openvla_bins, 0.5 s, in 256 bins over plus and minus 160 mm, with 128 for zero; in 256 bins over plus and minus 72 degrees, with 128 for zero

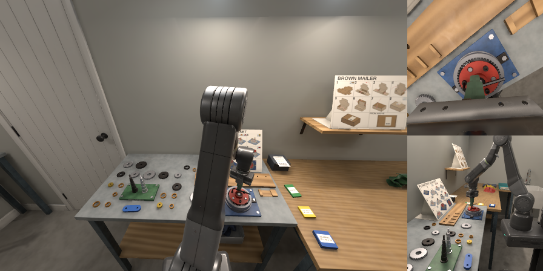R 194 288 741, 0 87 49, 84 27 -47, 0. Base. Camera 1552, 0 -87 -48

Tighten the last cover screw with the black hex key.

75 130 124 128 131 129 0 128 128 128
